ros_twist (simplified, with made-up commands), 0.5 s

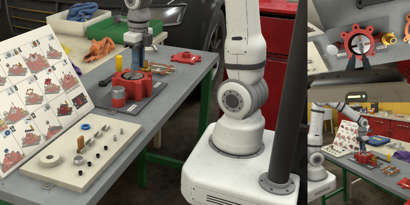R 434 -106 103, 0 0 -100, -11 -99 0, 20. Camera -94 989 558, 35 -83 -44, -92 -40 1

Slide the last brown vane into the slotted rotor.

twist: {linear: {x: -0.015, y: 0.247, z: 0.027}, angular: {x: 0.00, y: 0.00, z: -0.93}}
gripper: {position: 0.020}
